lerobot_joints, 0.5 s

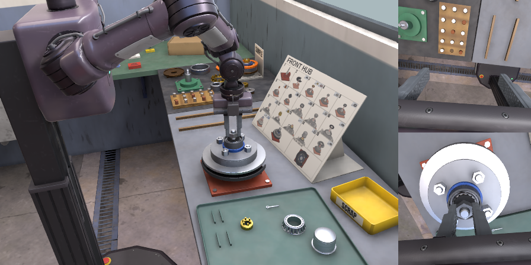R joints 117 24 -129 104 -58 18 -89, 460 -114 160, 0 0 -100, 97 -24 0, 23. L joints -7 134 4 105 -72 41 116, 403 435 344, 0 0 -100, 0 -100 0, 110. Torso joints 819. Base. Camera 199 -1010 705, 15 85 -50, 98 -21 -7
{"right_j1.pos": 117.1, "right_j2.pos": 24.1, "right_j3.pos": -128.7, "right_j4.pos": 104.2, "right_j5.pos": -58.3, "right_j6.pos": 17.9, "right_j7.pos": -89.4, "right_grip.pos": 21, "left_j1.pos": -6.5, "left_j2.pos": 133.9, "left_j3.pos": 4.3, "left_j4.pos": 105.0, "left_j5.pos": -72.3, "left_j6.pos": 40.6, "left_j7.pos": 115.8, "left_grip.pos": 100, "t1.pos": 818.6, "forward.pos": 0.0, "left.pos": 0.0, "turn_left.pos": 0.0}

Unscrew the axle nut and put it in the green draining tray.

{"right_j1.pos": 119.5, "right_j2.pos": 22.9, "right_j3.pos": -131.3, "right_j4.pos": 104.9, "right_j5.pos": -55.7, "right_j6.pos": 19.3, "right_j7.pos": -149.0, "right_grip.pos": 13, "left_j1.pos": -6.4, "left_j2.pos": 133.8, "left_j3.pos": 4.3, "left_j4.pos": 105.1, "left_j5.pos": -72.4, "left_j6.pos": 40.6, "left_j7.pos": 115.8, "left_grip.pos": 100, "t1.pos": 818.7, "forward.pos": -0.2, "left.pos": 0.0, "turn_left.pos": 0.0}
